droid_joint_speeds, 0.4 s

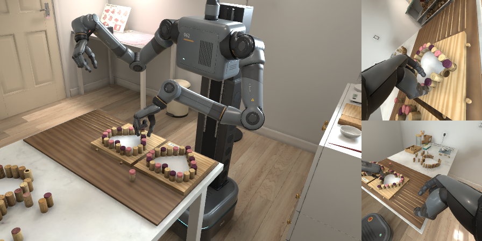R joints 7 40 34 115 82 -111 7, 439 -391 252, -26 43 -87, 94 34 -11, 21, tips 17 21 124, 26 73 125, 6 44 75, -13 40 67. L joints 16 30 -56 123 -1 -75 27, 460 11 75, 19 16 -97, -78 62 -5, 15, tips 16 -24 123, 25 -66 125, 6 -45 64, -13 -42 57. Torso joints 630. Base. Camera 1107 771 675, -67 -58 -47, -68 74 6

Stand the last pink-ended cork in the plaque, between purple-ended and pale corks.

[0.00, 0.00, 0.00, 0.00, 0.00, 0.00, 0.00, 0.78, 0.000, 0.000, 0.000, 0.000, 0.000, 0.000, 0.000, 0.000, 0.000, 0.000, 0.000, 0.000, 0.14, 0.15, 0.40, -0.04, 0.45, 0.03, -0.22, 0.79, 0.002, 0.010, 0.000, 0.003, -0.011, 0.000, 0.000, 0.000, 0.017, 0.001, 0.004, 0.019, 0.000, 0.000, 0.000, 0.000]
